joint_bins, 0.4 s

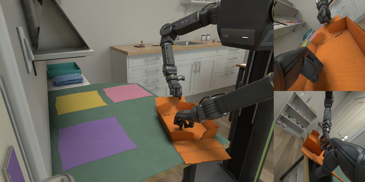R joints 63 52 -122 107 42 13 6, 342 -81 46, 9 41 -91, 19 89 42, 28, tips 14 11 91, 13 67 92, 5 36 62, -8 34 56, -18 32 50. L joints 63 47 -115 96 -41 3 99, 423 111 13, 8 -20 -98, -38 90 -21, 0, tips 18 -37 67, 14 -43 105, 5 -36 62, -8 -33 56, -19 -33 51. Torso joints 799. Base. Camera 768 672 435, -24 -90 -37, -97 26 -1

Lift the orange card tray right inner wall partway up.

137 126 133 140 133 110 134 84 128 128 128 128 128 128 128 128 128 128 128 128 128 128 128 128 128 128 128 128 128 128 0 128 128 128 129 129 128 128 128 128 128 128 128 128 128 128 128 128 128 128
